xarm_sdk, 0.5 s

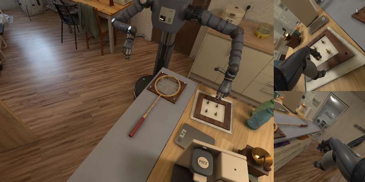R 509 -130 163, 36 10 -93, 90 24 38, 42, tips 15 18 124, 24 75 126, 6 75 126, -10 40 66, -22 39 59. L 433 609 60, 0 0 -100, -100 -8 0, 46, tips 15 -16 125, 24 -77 125, 6 -77 125, -10 -40 66, -21 -39 59. Base. Camera 1412 364 967, -59 -26 -76, -47 88 7
right.set_servo_cartesian([508.7, -130.0, 162.8, 157.9, -0.2, 105.0])
right.set_gripper_position(371)
right.move_thumb(15.1, 18.3, 124.3)
right.move_index(23.8, 74.9, 125.5)
right.move_middle(6.3, 75.5, 125.9)
right.move_ring(-9.9, 39.9, 66.1)
right.move_little(-21.7, 39.4, 59.3)
left.set_servo_cartesian([433.0, 608.8, 60.4, 180.0, 0.1, -85.5])
left.set_gripper_position(408)
left.move_thumb(14.8, -16.1, 124.6)
left.move_index(23.6, -76.9, 125.5)
left.move_middle(6.2, -77.4, 125.4)
left.move_ring(-10.3, -40.1, 65.8)
left.move_little(-21.3, -38.9, 59.4)
base.move(0.0, 0.0, 0.0)

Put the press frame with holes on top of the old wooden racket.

right.set_servo_cartesian([508.6, -130.0, 162.9, 157.9, -0.2, 105.0])
right.move_thumb(15.1, 17.9, 124.3)
right.move_index(23.8, 75.5, 125.5)
right.move_ring(-9.9, 39.9, 66.2)
right.move_little(-21.5, 39.4, 59.3)
left.set_servo_cartesian([431.7, 610.8, 21.7, 179.0, -0.2, -85.0])
left.move_thumb(14.9, -16.1, 124.6)
left.move_index(23.6, -77.0, 125.4)
left.move_middle(6.2, -77.4, 125.3)
left.move_ring(-10.4, -40.4, 65.5)
left.move_little(-21.0, -39.0, 59.5)
